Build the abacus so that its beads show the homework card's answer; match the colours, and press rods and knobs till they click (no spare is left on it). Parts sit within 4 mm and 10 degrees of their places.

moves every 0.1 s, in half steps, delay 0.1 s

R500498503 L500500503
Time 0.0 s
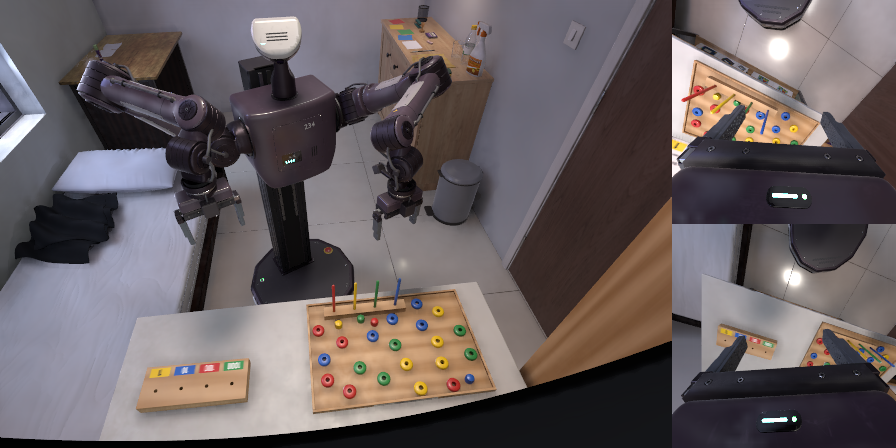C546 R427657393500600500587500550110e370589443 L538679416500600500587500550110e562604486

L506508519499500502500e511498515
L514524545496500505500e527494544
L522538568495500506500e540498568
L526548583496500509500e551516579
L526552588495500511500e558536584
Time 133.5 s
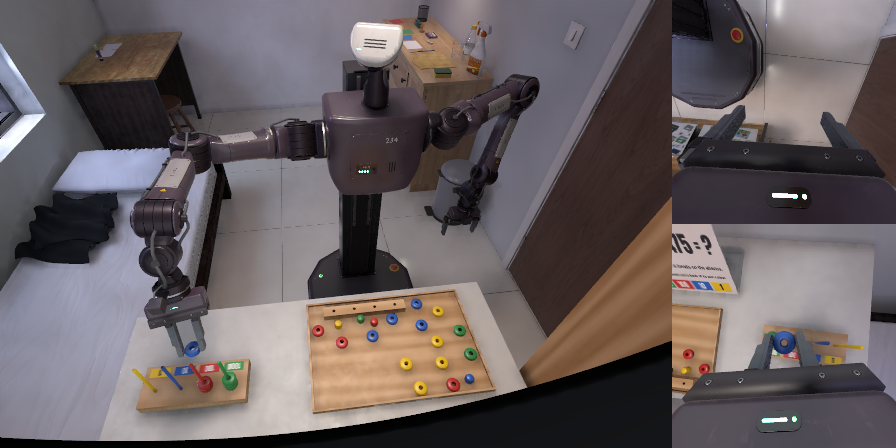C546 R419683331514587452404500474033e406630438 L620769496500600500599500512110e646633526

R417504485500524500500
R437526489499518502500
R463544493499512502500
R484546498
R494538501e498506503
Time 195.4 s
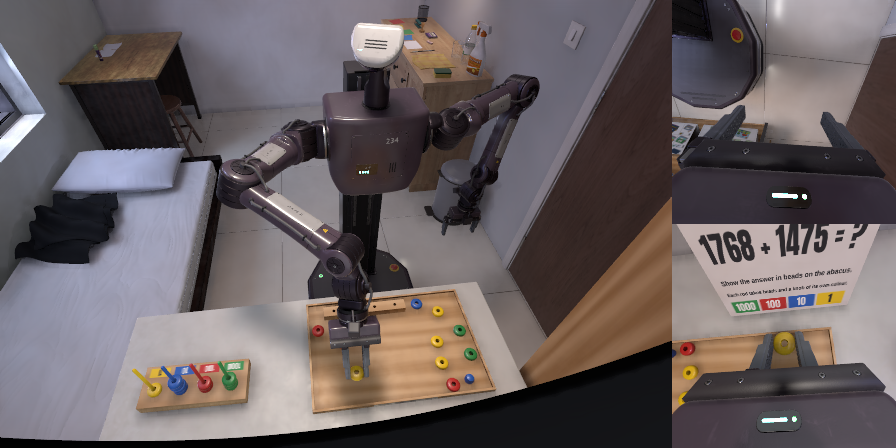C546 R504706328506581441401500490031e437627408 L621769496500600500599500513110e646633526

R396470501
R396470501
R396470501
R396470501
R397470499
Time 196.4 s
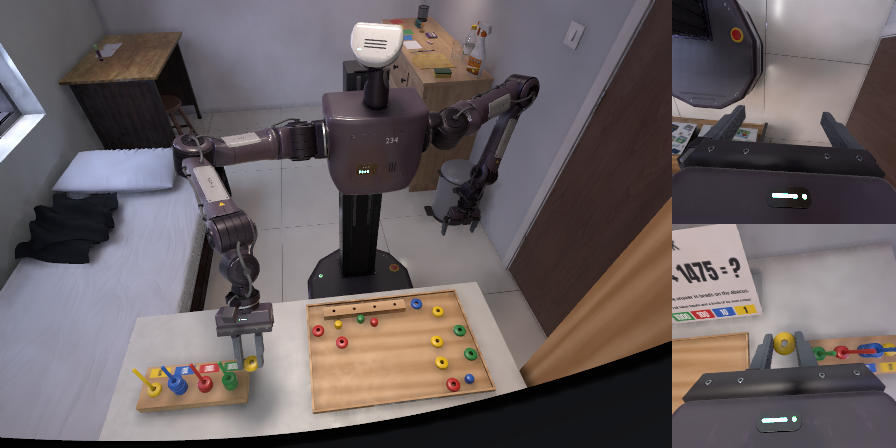C546 R446690327506581442400500491031e408629435 L620769496500600500599500513110e646633526

R396470501
R397472502
R396474501
R396478501
R396482501e500490503
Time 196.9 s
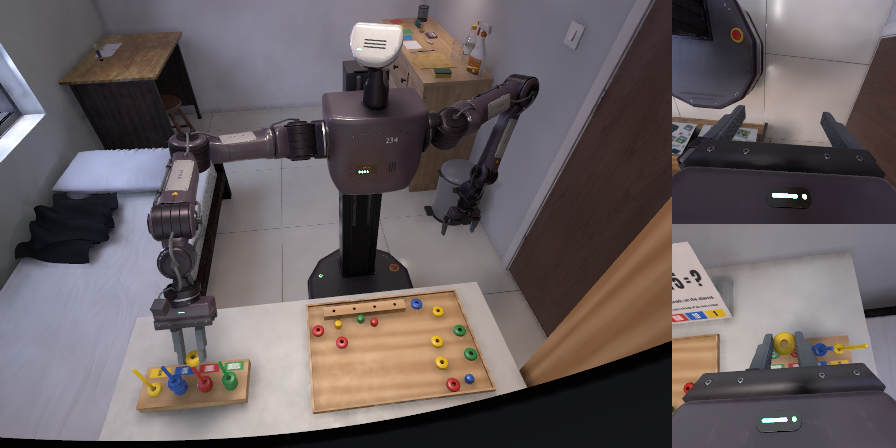C546 R420683327506581442400500491031e405632441 L620769497500600500599500513110e646633526

R394488500
R397500499
R406518501
R430534501
R459544502
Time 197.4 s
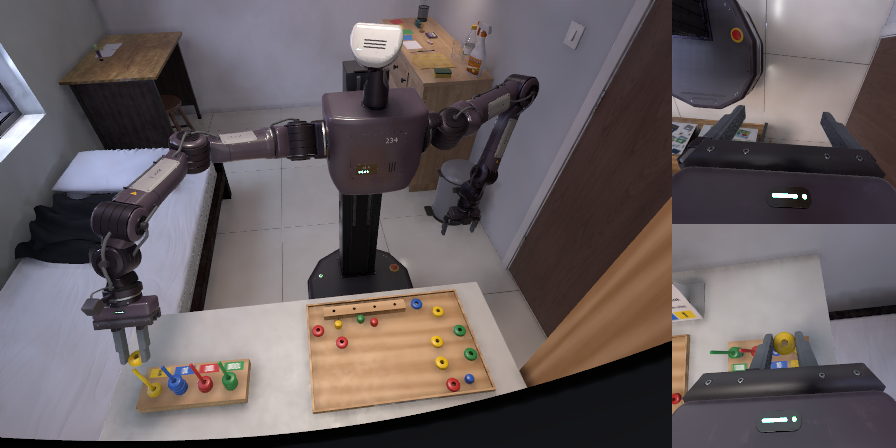C546 R389684326506581442400501491031e406631438 L620769496500600500599500512110e646633526

R483542503499502502500
R496532502
R502514501
hold
R502498504
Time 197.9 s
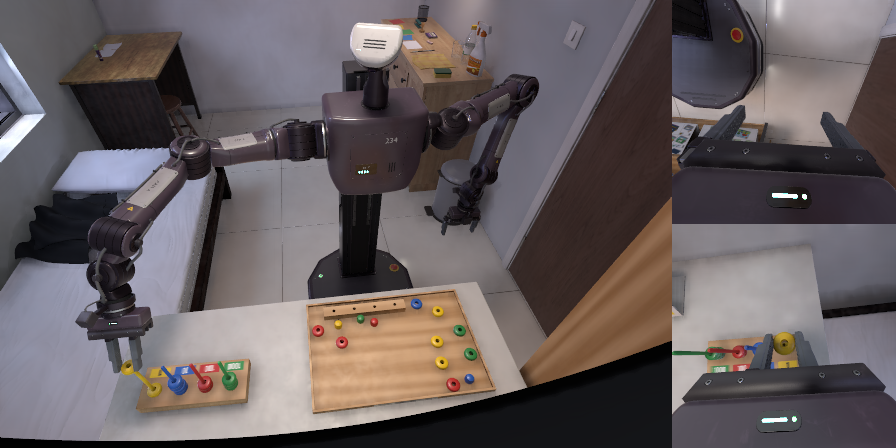C546 R386693326505581441400500491031e405634438 L620769496500600500599500512110e646633526

hold
hold
R502506501
R502514501
R500518503
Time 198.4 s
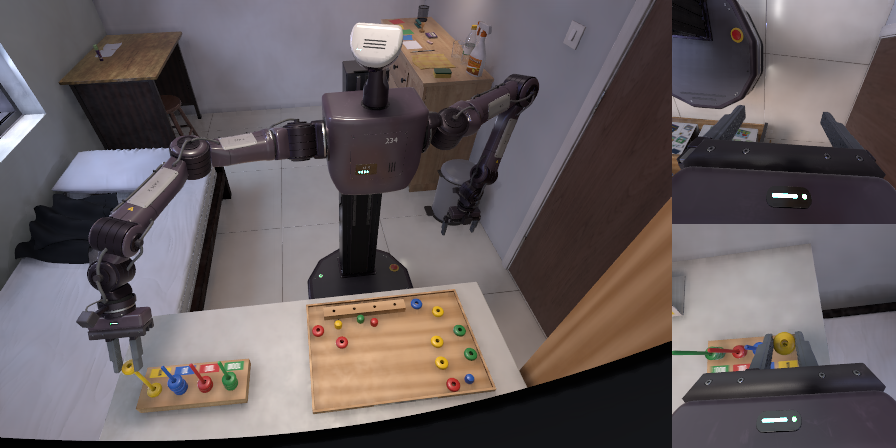C546 R386694326505581441400500491031e405634439 L620769497500600500599500513110e646633526

R500522503
R500530503
R502540501
R503560502
R502576504
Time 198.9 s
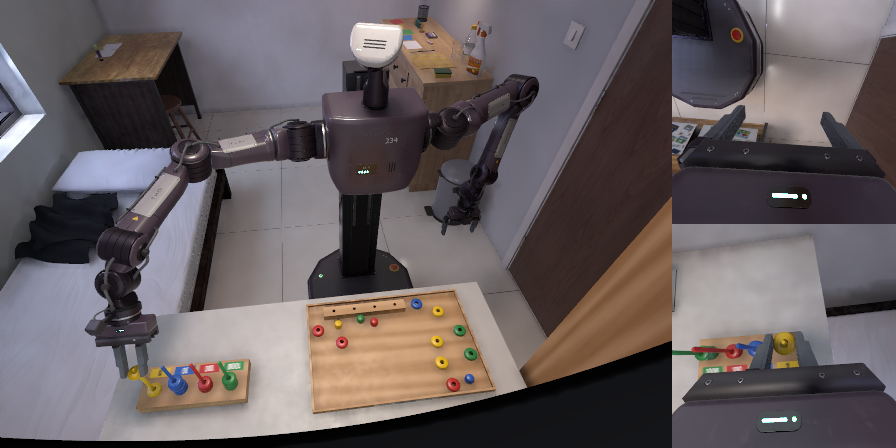C546 R386702326505581441400500491031e405637438 L620769496500600500599500512110e646633526

R500580503
R500572503
R500550503
R500528503
R500512503
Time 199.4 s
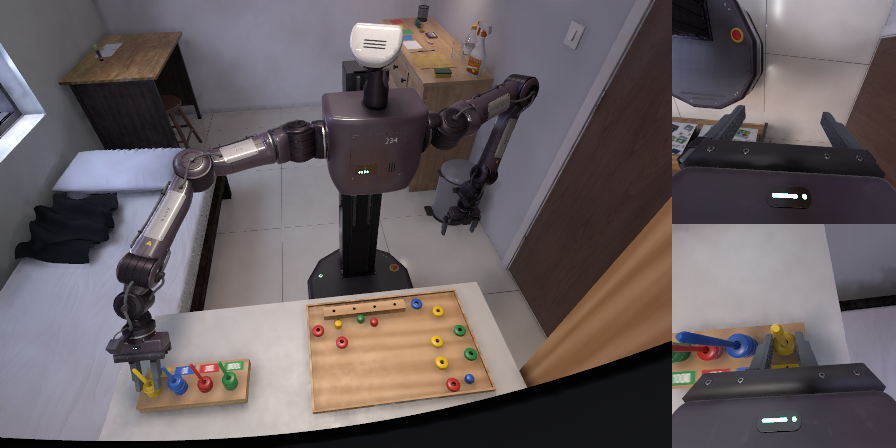C546 R386722326505581441400500491031e406643436 L620769496500600500599500512110e646633526

hold
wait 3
R502498501
R503496502
hold
hold
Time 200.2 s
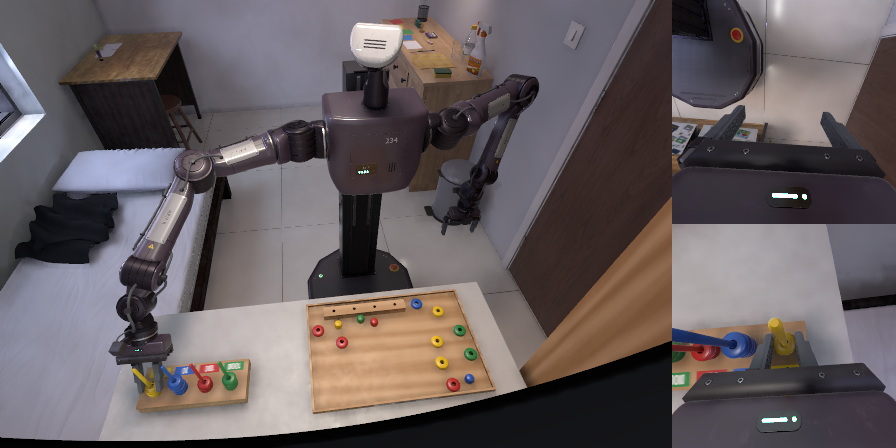C546 R386723326505581441400500491031e406643436 L620769496500600500599500512110e646633526

hold
R502498501500500500514
hold
hold
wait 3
R500480503
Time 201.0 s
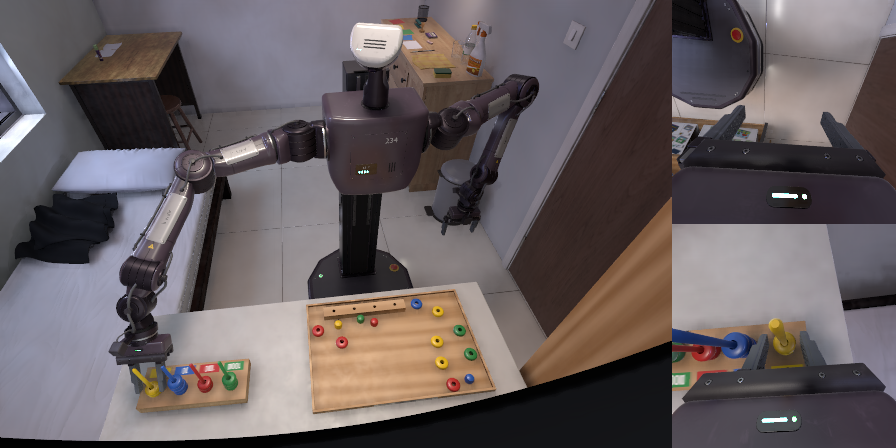C546 R386724326505581441400500491045e406643436 L620769496500600500599500512110e646633526

R500452503
R502422501
R502404501
R506398502
R512400504
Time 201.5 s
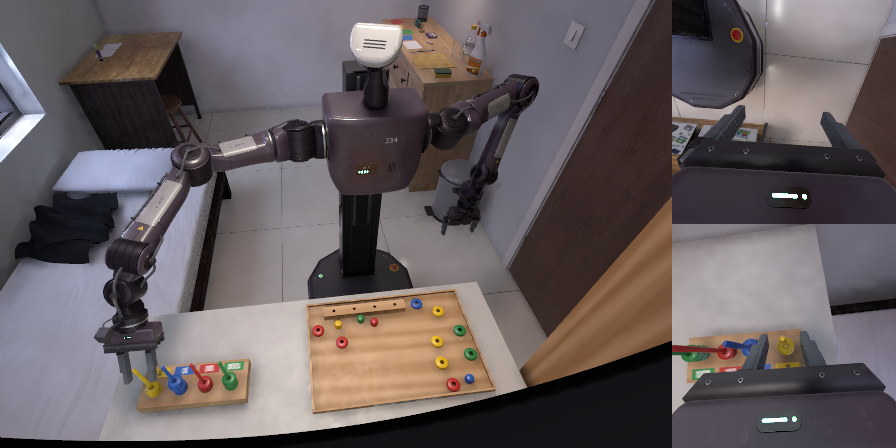C546 R386706326505581441400500491045e405639438 L620769497500600500599500513110e646633526

R529410504
R554430507
R577454509503500500500
R593476511
R603492511
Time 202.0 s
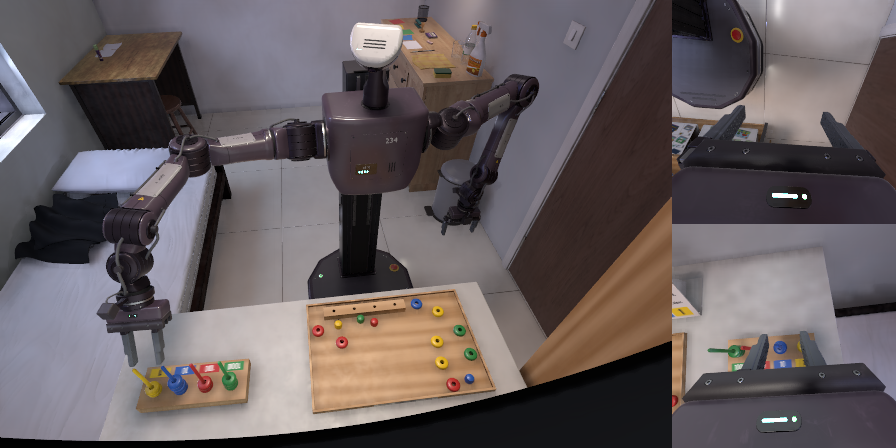C546 R403687328505581442400500491045e403635442 L620769496500600500599500512110e646633526

R602506512503498500500
R602512512e504492495
R603512511
R602512512
R602514512503500500500
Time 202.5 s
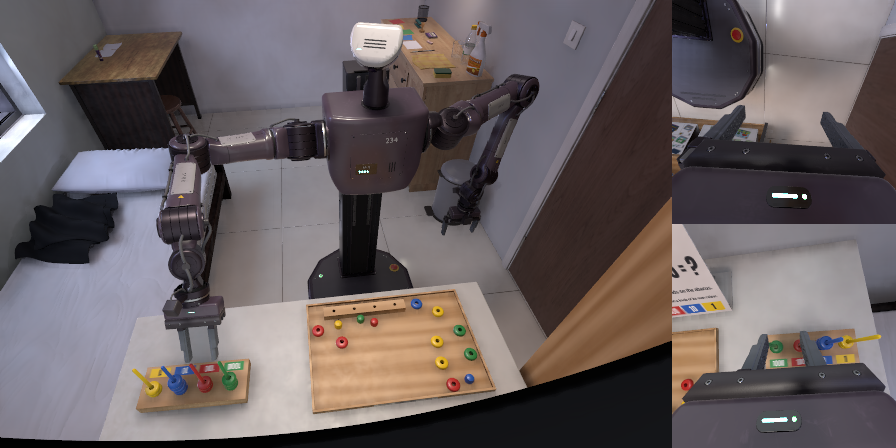C546 R428690330505582443400500491045e404634442 L620769496500600500599500513110e646633526

R602514512
R602514512
R602514512503498500500e527478463
R602512512
R602512512
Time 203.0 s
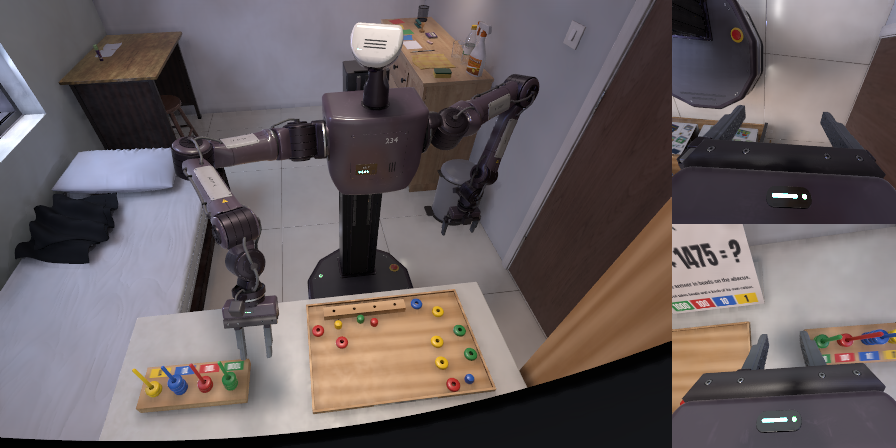C546 R459694334505583445400500490045e411629431 L620769496500600500599500512110e646633526

R602514512502500501500
R601512511
R601514511503500500500
R601514511e562486449
R599514513e564486452
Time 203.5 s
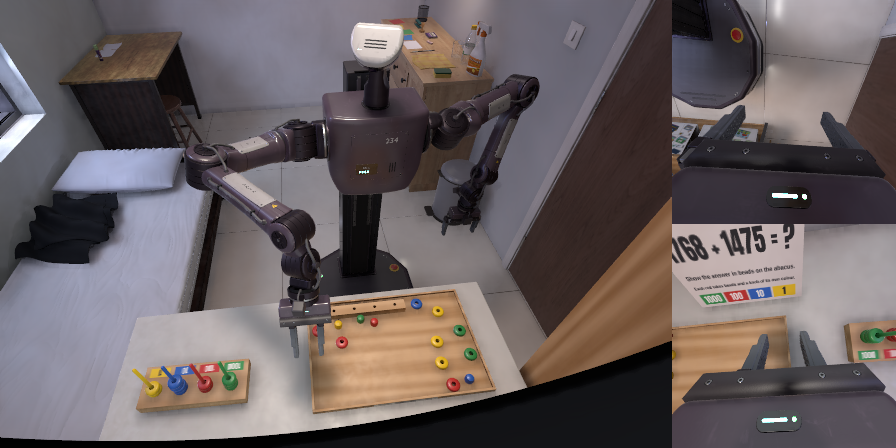C546 R488698336505584446400500491045e425626416 L621769496500600500599500512110e646633526

R601512514501498498500
R601512511503498500500
R599512510
R601514511
R601514511
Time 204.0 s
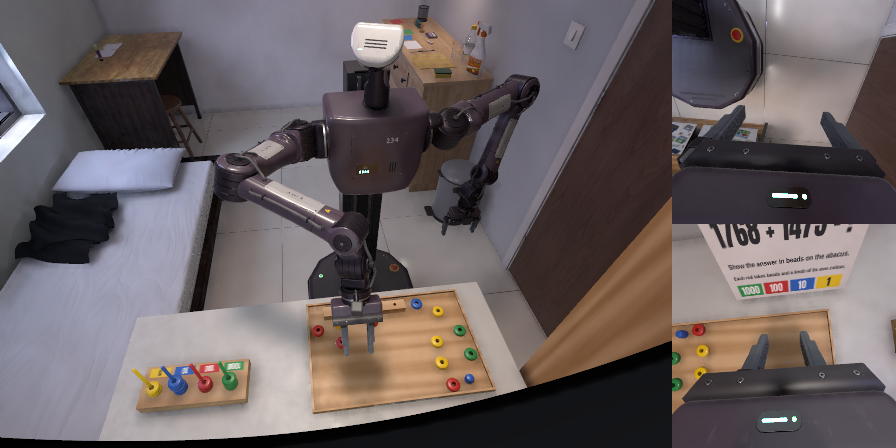C546 R516702339505585448401500490045e447626405 L621769496500600500599500512110e646633526

R599514513502500501500e592502475
R598512511503500500500e596504480
R599512513e595506488
R598516511500498500500
R598520511500498500500
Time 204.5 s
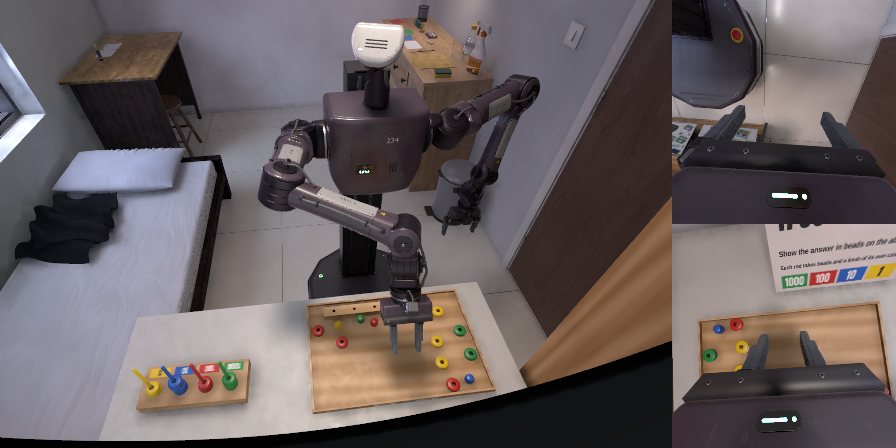C546 R545707342505586449401500489045e473627400 L621769497500600500599500513110e646633526

R593530511
R588540512501500498500
R570552509
R544560507
R520554502
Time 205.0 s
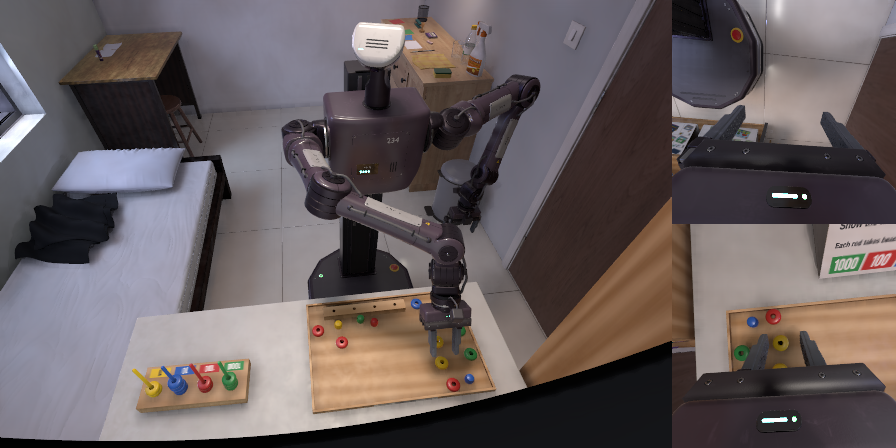C546 R566720345505587450401500489045e495637402 L621770496500600500599500512110e646633526

R506540502
R499522502500500500500
R498508503
hold
hold
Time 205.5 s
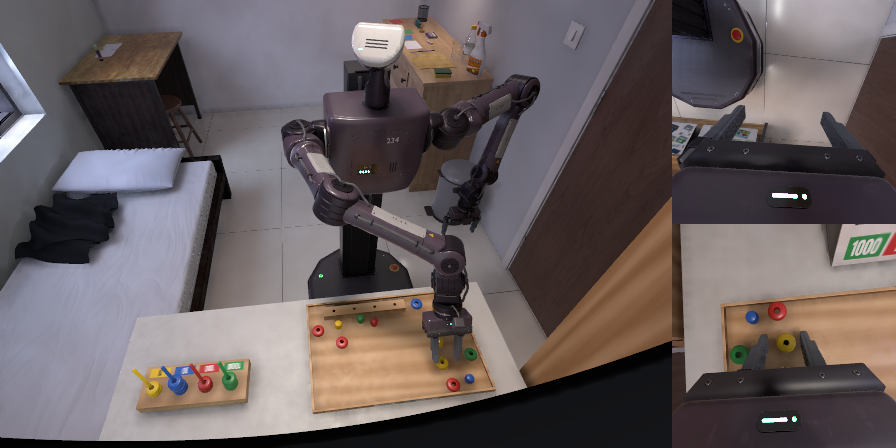C546 R567726345505587450401500489045e497641403 L621769497500600500599500513110e646633526

hold
hold
R497498500
R494498501
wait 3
R496520502500498500500
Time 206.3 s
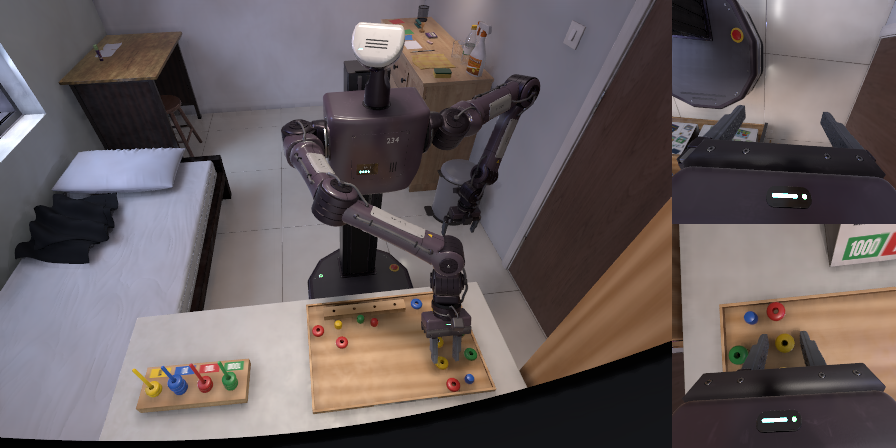C546 R567726345505587450401500489045e497641403 L621769496500600500599500512110e646633526

R496538502
R496538502
R497526500
R496514502
hold
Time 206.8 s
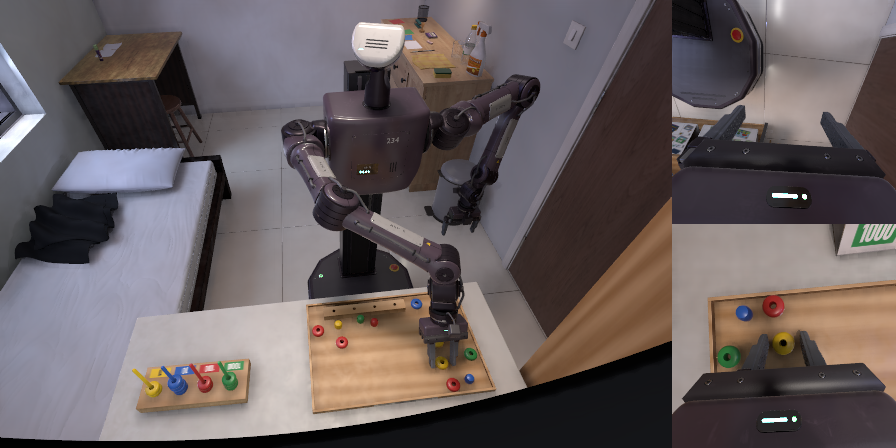C546 R566734345506587450401500488045e497646403 L621769496500600500599500512110e646633526

hold
R499498502
R499498502500500500460
R499498502500500500460
R499498502500500500460
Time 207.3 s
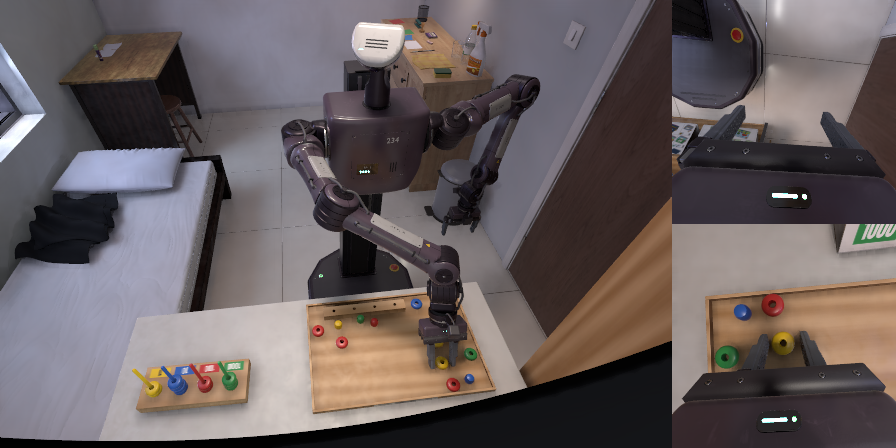C546 R566734345506587450401500489045e497646403 L621769496500600500599500513110e646633526

hold
hold
R496498502498500499462
hold
R497498500
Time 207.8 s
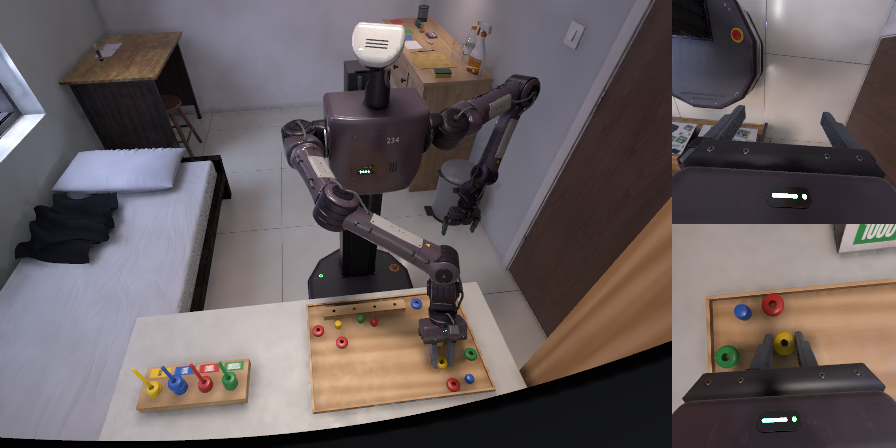C546 R566734345506586450401500489031e497646403 L621769496500600500599500513110e646633526

R497494500
R492468501
R480440500
R455430497
R429432496e433450486
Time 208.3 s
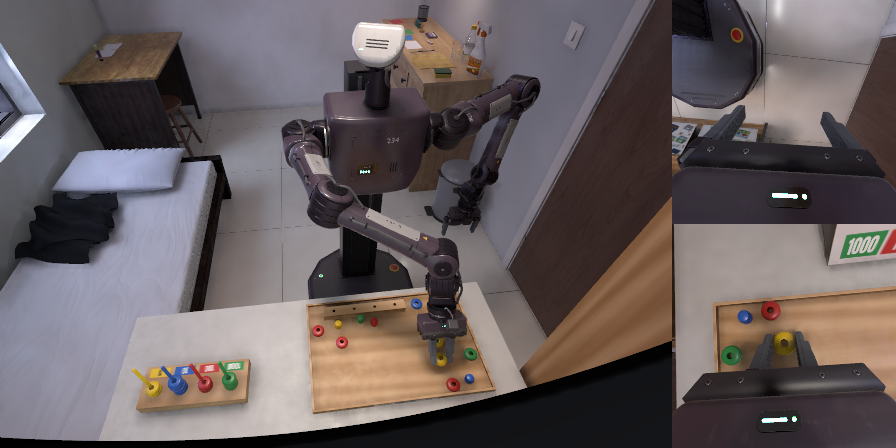C546 R561724344506586450401500488031e490639401 L621770497500600500599500512110e646633526

R413442494e418452490
R404454492
R400464492
R400470492
R400472492502502501500
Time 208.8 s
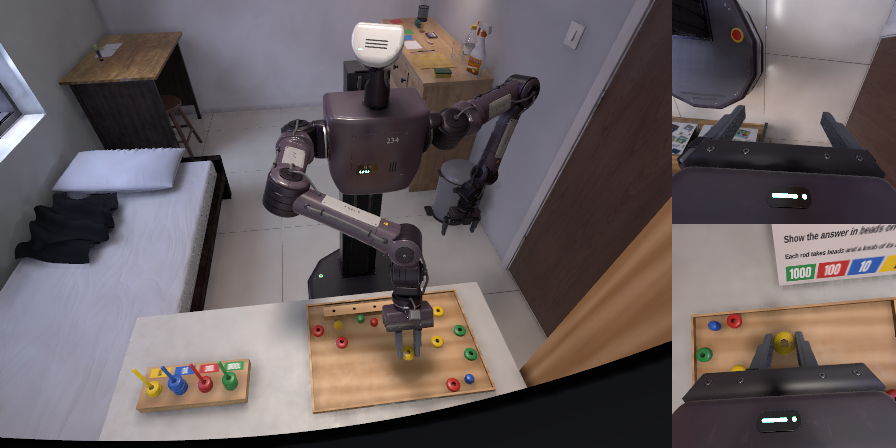C546 R536712342506586450401500488031e465629400 L621769496500600500599500512110e646633526

R399474493
R397474492
R398474491e417486529
R398472491e421486534
R397474492e423494538
